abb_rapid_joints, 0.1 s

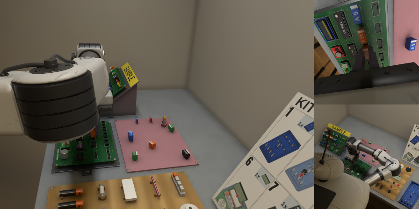R joints 43 100 -91 122 -83 84 -3, 633 125 890, 0 0 -100, 99 -17 0, 12. Torso joints 606. Camera 496 -552 1293, 41 81 -41, 91 -42 7
MoveAbsJ [43.4,99.6,-91.1,121.6,-82.6,83.9,-2.7], vmax, fine, tool0;
g_MoveTo 11.6;
Set_torso [606.1];

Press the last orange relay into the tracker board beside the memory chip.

MoveAbsJ [43.0,98.6,-93.0,121.3,-84.1,83.0,-2.6], vmax, fine, tool0;
g_MoveTo 0.0;
